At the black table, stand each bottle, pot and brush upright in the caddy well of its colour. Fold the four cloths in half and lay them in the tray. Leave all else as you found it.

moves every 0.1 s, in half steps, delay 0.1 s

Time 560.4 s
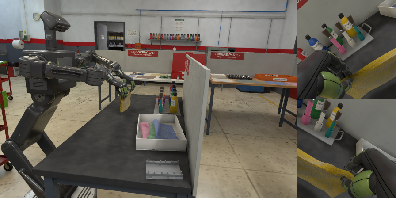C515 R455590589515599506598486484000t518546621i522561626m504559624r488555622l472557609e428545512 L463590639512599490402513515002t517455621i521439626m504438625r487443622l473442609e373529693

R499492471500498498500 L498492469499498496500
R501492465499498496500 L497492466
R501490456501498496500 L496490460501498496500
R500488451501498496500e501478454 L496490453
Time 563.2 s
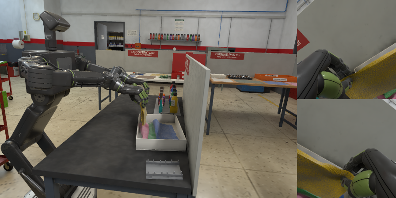C515 R493579499543590508590457497000t518547621i522561626m504559624r488555622l472557609e396535441 L495579549543590491410543503001t517454621i521438626m505438625r487443622l473442609e438561632

R550496446500498492500 L546498447498498492500
R549496450498498492500 L548498453500498492500
R550500462498500492500 L551502464500498492500
R553504472500500492500 L551506474498498492500e503492462
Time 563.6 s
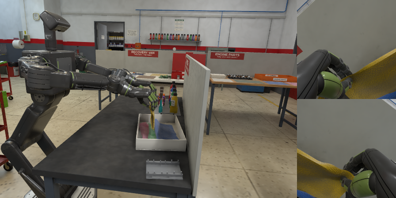C515 R505579487547588508588453499000t518547621i522561626m504559624r488555622l472557609e396536441 L506579538547588492412548501001t517454621i521438626m505438625r487443622l473442609e440560618

R554508484500500492500 L550512485498500492500
R551512491500500492500 L550514493498500492500
R548514496500500494500 L549514498499500494500
R545512499500500494500 L546514503499500494500
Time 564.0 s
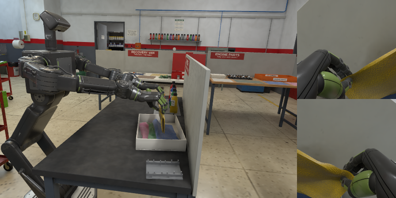C515 R517582483551585509586448499000t518547621i522561626m504559624r488555622l472557609e402539446 L517582534552585491414552501001t517454621i521438626m505437625r487443622l473442609e441559611

R539510500499500494500 L540512502499500494500
R535510501499502494500 L536512503499500494500
R532510502499502494500 L530510503499500494500
R530508503 L528508503
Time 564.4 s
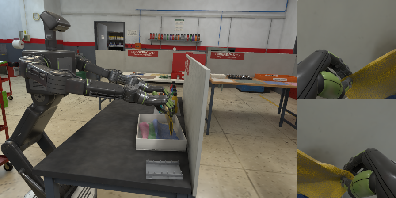C515 R526585483554583508584445499000t518547621i522561626m504559624r488555622l472557609e408542452 L527585534555583491416555501001t517454621i521438626m505437625r487443622l473442609e440559607

R523506502501500496500 L523506502499500496500
R519502501 L519504503
R513504501e514520521 L513504503501500496500
R511500501499500496500e511518518 L509500502
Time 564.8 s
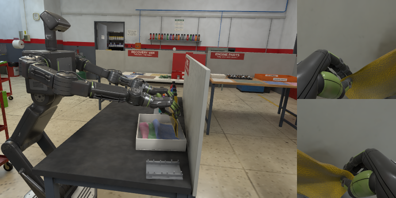C515 R532587483556582509583444499000t518547621i522561626m504559624r488555622l472557609e412546458 L532587534557582491418557501001t517454621i521438626m505437625r487443622l473442609e440559603

Re507512513 Le502492491
hold
L499496504
hold
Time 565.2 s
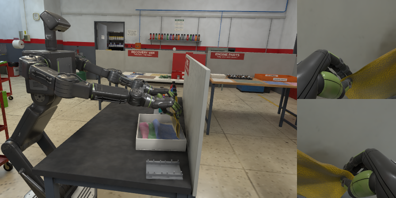C515 R533587483557581508582442500000t518547621i522561626m504559624r488555622l472557609e413547459 L533587534557581491418558501001t517454621i521438626m505437625r487443622l473442609e440558603

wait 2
R497498503 L497496505
R497498505 L498496507
hold
L497498505
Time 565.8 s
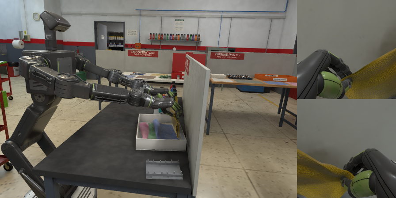C515 R533587483557581508582442500000t518547621i522561626m504559624r488555622l472557609e413548459 L533587535557581491418558501001t517454621i521438626m505437625r487443622l473442609e440558603

hold
hold
R497506503 L499506504
R497516505 L499514504
R499524504e504528515 L499524504
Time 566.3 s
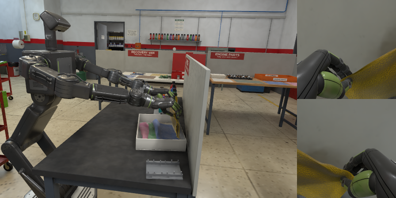C515 R533588483557581508582442500000t518547621i522561626m504559624r488555622l472557609e413548459 L533588535557581491418558501001t517454621i521438626m505437625r487443622l473442609e440559603

R499526504e502536516 L497528505
R493528504e499538513 L493528506
R488526503e494536508 L489526505
R480522503e488536501 L482520503
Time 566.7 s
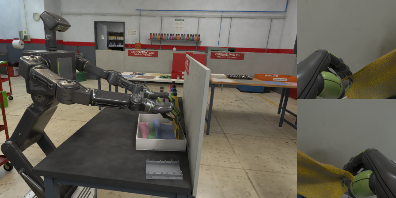C515 R533594484557582508582443500000t518547621i522561626m504559624r488555622l472557609e412555461 L533594535557582491418557501001t517454621i521438626m505437625r487443622l473442609e439562603

R474520503e483538496 L474522505
R471516501e478538493 L470518504
R470516504e478536493 L470516504
R468518504e476534494 L470518506
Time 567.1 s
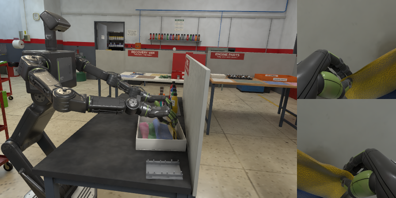C515 R528599484557581508582442499000t518547621i522561626m504559624r488555622l472557609e408563460 L528599535558581491418558501001t517454621i521438626m505437625r487443622l473442609e438565605

R469516502500500502500e476534496 L470516504499500502500
R469516502e479532497 L470516504
R472516503e481526497 L472516503
R476512502498500500500e483518498 L476512504
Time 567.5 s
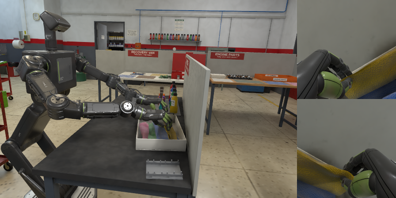C515 R522603484557582509582443499000t518547621i522561626m504559624r488555622l472557609e402571458 L522603535556582491418557501001t517454621i521438626m505437625r487443622l473442609e437569608

R478512502e485518500 L478512504500500502500
R482510503500500502500e488516501 L482508503
R486508503e492512502 L486508503
R492500502e497506503 L490502502
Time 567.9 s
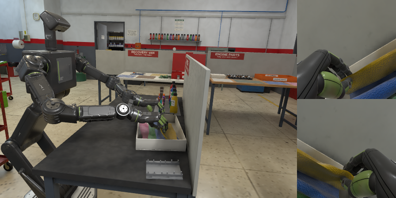C515 R517607484556583508583444499000t518547621i522561626m504559624r488555622l472557609e397575457 L517606535556582491417556501001t517454621i521438626m505437625r487443622l473442609e435571610

hold
hold
hold
hold
hold
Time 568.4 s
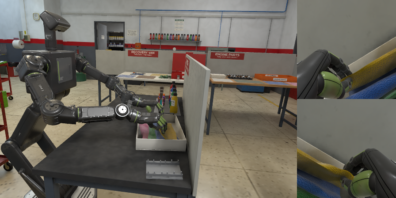C515 R517607484556583509583444499000t518547621i522561626m504559624r488555622l472557609e397576457 L517607535556582491417556501001t517454621i521438626m505437625r487443622l473442609e435571610

hold
R499496502
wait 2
R492500502 L495500503500500502500
R485504504499500502500 L488504503
R480506503499502504500 L485508504499502504500
R480506503499502504500 L483508504499502504500
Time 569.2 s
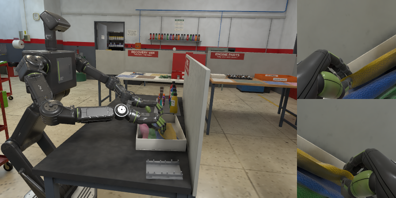C515 R515608484555583508584445499000t518547621i522561626m504559624r488555622l472557609e396576456 L515608535555583491416555501001t517454621i521438626m505437625r487443622l473442609e435572610

R480508501501502504500 L485506504501502504500
R482506503501502504500 L484506502
R486504502 L486504502499500502500
R488502503499500502500 L490502502499500502500
